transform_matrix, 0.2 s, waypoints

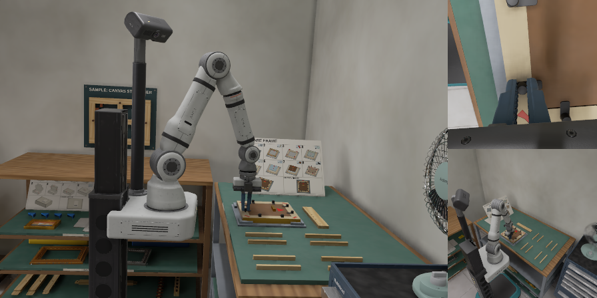R 369 121 64, 0 0 -100, 100 4 0, 10. Base. Camera 217 -1526 567, 3 99 -16, 100 -2 5
matrix: -0.043 0.999 -0.001 0.369 0.999 0.043 0.005 0.121 0.005 0.000 -1.000 0.064; gripper: 0.010
base: 0.000 0.000 0.000

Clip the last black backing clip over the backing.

matrix: -0.052 0.999 0.006 0.369 0.999 0.052 -0.001 0.121 -0.001 0.006 -1.000 0.058; gripper: 0.000
base: 0.001 0.000 0.000
